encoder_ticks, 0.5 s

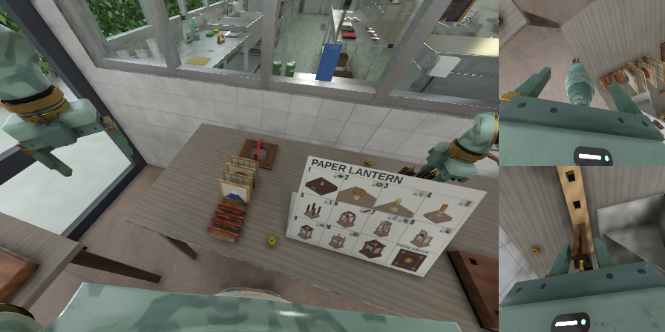R joints 73 65 -73 68 -128 101 72, 486 -535 965, 0 -1 -100, -98 19 0, 42. L joints 125 80 -105 124 -120 123 -143, 349 364 1137, 0 0 -100, 57 -82 0, 110. Torso joints 380. Base. Camera 128 6 1412, 64 5 -77, 8 -100 0
2881,2792,1212,2823,587,3191,2867,42,3465,2957,857,3462,683,3444,422,110,380,0,0,2048

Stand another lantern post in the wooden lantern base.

2877,2791,1213,2821,588,3186,2869,2,3465,2957,857,3462,683,3444,422,110,380,0,0,2048
